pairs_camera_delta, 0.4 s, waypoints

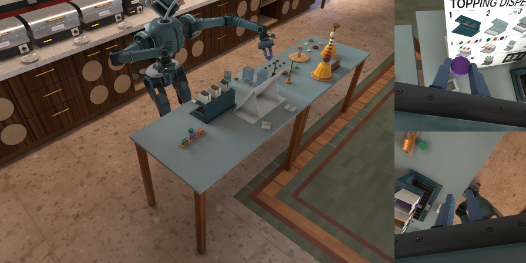R -187 -324 1949, 3 76 65, -100 1 2, 22. L 534 -552 2252, 27 96 8, -91 28 -30, 33. Base. Camera 1362, -2 -75 -66

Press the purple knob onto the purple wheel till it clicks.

R: position x=+1 y=+0 z=+0 | L: position x=-30 y=+6 z=-4 rotation rx=+0.1 ry=+2.8 rz=+0.5 grip=-19 | base forward=+0 left=+0 turn_left=+0.0
